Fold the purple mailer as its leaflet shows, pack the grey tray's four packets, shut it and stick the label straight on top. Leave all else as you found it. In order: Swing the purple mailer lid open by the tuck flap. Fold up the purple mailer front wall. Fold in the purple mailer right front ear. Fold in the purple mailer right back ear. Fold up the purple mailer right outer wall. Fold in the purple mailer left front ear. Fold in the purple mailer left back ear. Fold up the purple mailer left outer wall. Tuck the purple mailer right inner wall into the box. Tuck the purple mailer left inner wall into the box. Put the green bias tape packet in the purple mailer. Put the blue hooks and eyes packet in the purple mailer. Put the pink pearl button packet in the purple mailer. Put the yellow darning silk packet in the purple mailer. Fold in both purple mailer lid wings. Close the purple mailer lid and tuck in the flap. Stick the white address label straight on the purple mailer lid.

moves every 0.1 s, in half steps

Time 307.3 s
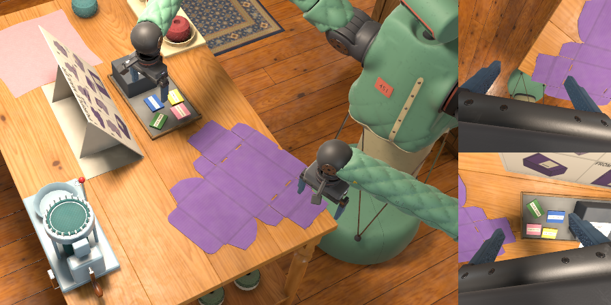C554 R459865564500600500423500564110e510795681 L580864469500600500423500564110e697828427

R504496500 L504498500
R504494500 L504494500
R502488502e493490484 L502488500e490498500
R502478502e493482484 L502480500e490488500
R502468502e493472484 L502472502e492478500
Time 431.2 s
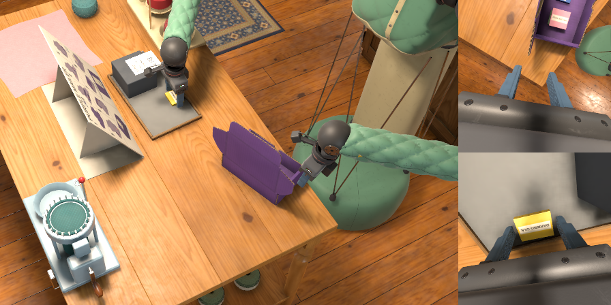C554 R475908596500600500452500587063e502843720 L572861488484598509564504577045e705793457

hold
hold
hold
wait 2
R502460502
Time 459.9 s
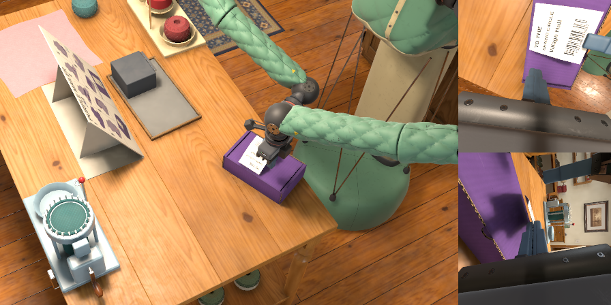C554 R548884533443526422485404479000e494822655 L551880510500600500563500577000e657775462

hold
R506504510 L487508517500498500500
R511514518 L473518531500496500500
R511522520 L466524541500496500500
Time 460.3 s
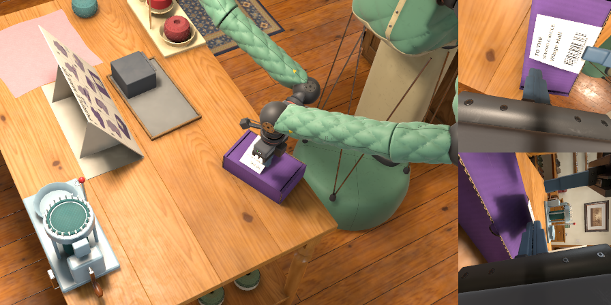C554 R549886535443527422484404479000e494824656 L547883514500600500562500578000e653777463

R509526514e506518498 L465522539500494500500e441520520
R508528512e508518496 L465522537
R508526510e506516498 L469524535500496500500
R504514508 L483534523
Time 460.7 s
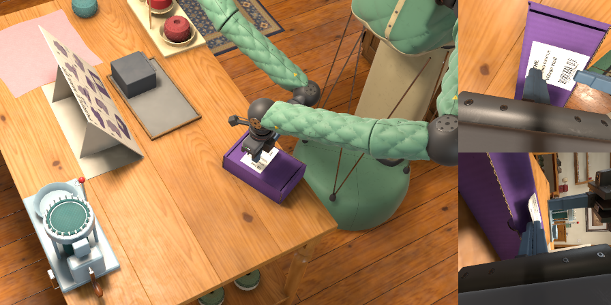C554 R550892537443526422484404479000e495827655 L540888520500600500560500580000e643780466

L494542510
L500536502
L500522500
L502510502
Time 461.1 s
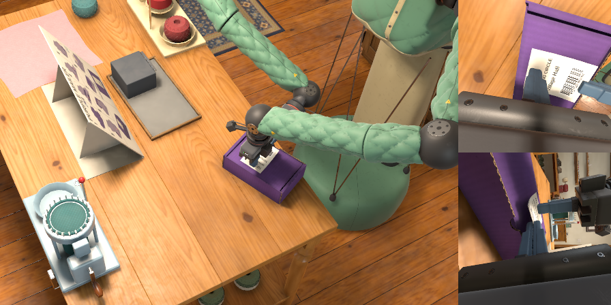C554 R550892537443526422484404479000e495828656 L539895521500600501559500580000e640785467

R502496502498500502512
R502496502 L502502502
R502494502500500500500
hold
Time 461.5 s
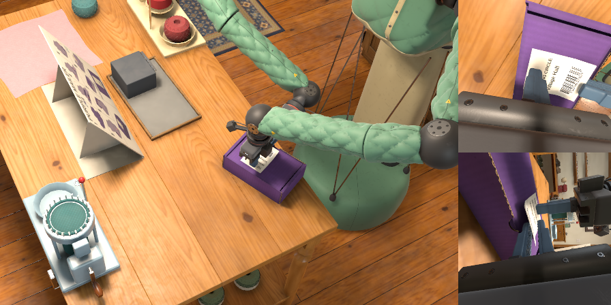C554 R550892537443525422485403479012e495828655 L540895521500600500559500580000e640785467

R504496506
R515494519
R517490537500500500506 L502500502
R488476556e482478547 L502488504
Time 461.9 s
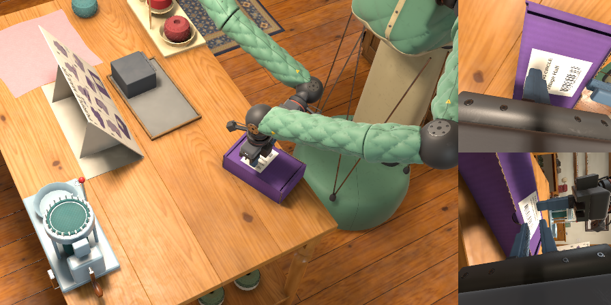C554 R553891542443526422485403479018e495829658 L540895522500600500559500580000e640785467

R448464568500500500506e469452579 L506474508
R429456577e466438601 L517466525
R429456577500500500506e472440605 L528474541
R427456577e476438611 L525498535
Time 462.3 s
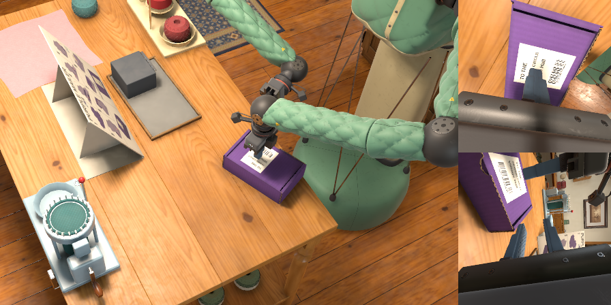C554 R538882557443526422485403479030e489817677 L543891527500600500559500580000e641782467

R431458571e484444609 L515522517
R456474544e493464568 L504530506
R487490515 L502524500
hold
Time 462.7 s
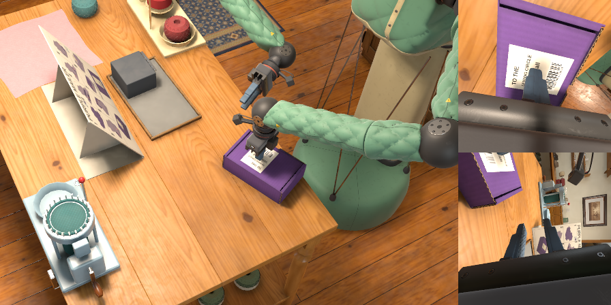C554 R530878565443526422485404479030e486809692 L544896528500600500559500581000e641785467

L504500498
L504488502
L508474508
L519466523e498488500
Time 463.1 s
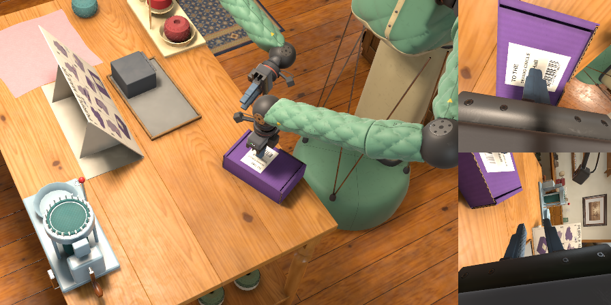C554 R530878565443526422485404479030e486810692 L545893529500600500559500581000e641784467

L529474539e496490502
L527500533e490504504
L515524517
L504528506
